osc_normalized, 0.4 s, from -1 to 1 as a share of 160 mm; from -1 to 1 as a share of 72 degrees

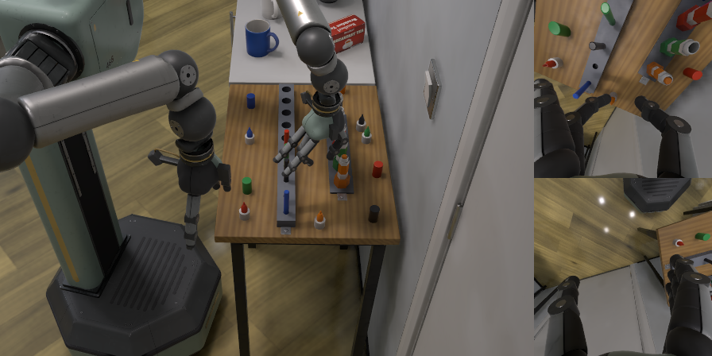R 418 -301 261, 0 0 -100, 0 100 0, 126, tips 0 -75 145, 23 74 147, 0 74 147, -23 74 147. L 587 6 150, -2 0 -100, 80 60 -2, 34, tips 0 26 144, 23 -99 133, 0 -25 146, -23 -96 135. Base. Camera 735 -1008 1156, -18 66 -73, 97 25 -1

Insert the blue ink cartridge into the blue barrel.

[0.000, -0.002, 0.000, 0.000, 0.000, 0.000, -1.00, 0.000, 0.000, 0.000, 0.000, 0.000, 0.000, 0.000, 0.000, 0.000, 0.000, 0.000, 0.000, -0.290, -0.370, -0.061, 0.005, -0.014, -0.045, 0.46, 0.000, 0.000, 0.000, 0.000, 0.004, 0.003, 0.000, 0.000, 0.000, 0.000, -0.021, -0.022, 0.000, 0.000, 0.000]
